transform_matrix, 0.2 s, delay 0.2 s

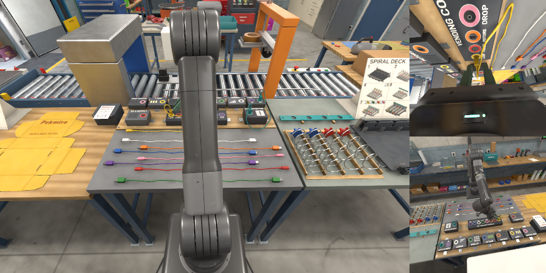R 622 141 948, -1 64 -77, -100 -2 0, 24. Base. Head 0 45. Camera -86 1 1452, 71 0 -71, 0 -100 0
matrix: 0.016 -1.000 -0.010 0.622 -0.768 -0.019 0.641 0.141 -0.641 -0.003 -0.768 0.948; gripper: 0.024
base: 0.000 0.000 0.000
head: 0.002 0.784

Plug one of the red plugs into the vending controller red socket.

matrix: 0.015 -1.000 -0.008 0.580 -0.903 -0.017 0.430 0.060 -0.430 0.001 -0.903 0.981
